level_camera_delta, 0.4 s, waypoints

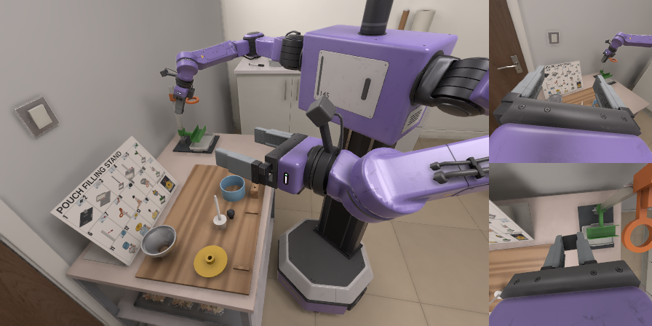R -315 429 954, -39 91 13, 12 -9 99, 26. L -16 222 329, -80 7 60, 60 14 79, 94. Base. Camera 710, -4 62 79, 100 6 0

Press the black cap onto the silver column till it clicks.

R470424621491507505474 L500500500 B500500500
